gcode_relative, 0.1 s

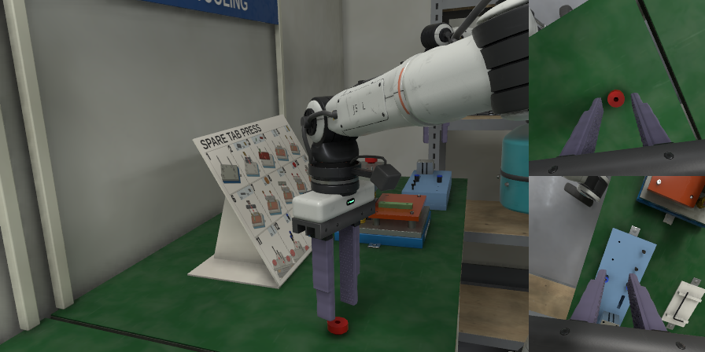R 360 -301 177, 0 0 -100, 91 42 0, 34. L 280 401 48, 0 0 -100, 12 99 0, 45. Base. Camera -11 934 370, 59 -78 -22, -80 -60 -6

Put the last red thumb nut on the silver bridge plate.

T2 G91 G1 X1.2 Y-0.2 Z-3.5
